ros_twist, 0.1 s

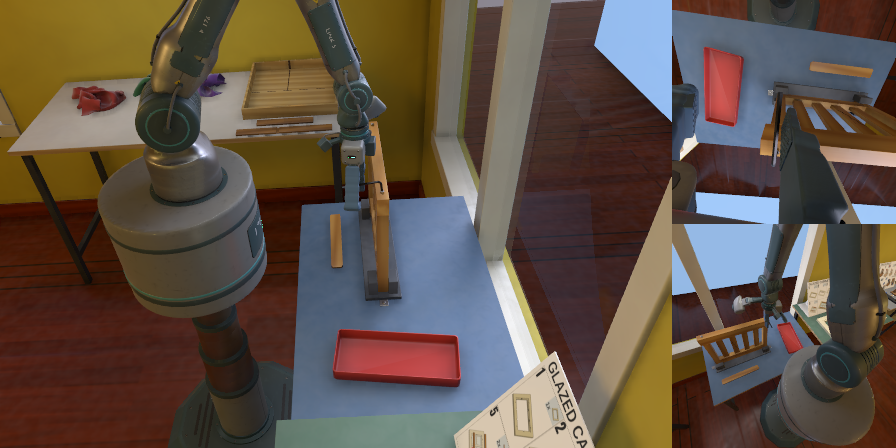R 411 56 358, 1 0 -100, 17 98 0, 90. Camera 381 -1001 1119, -2 77 -64, 100 -2 -6

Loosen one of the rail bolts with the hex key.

twist: {linear: {x: 0.049, y: -0.189, z: 0.001}, angular: {x: 0.00, y: 0.00, z: -0.52}}
gripper: {position: 0.090}
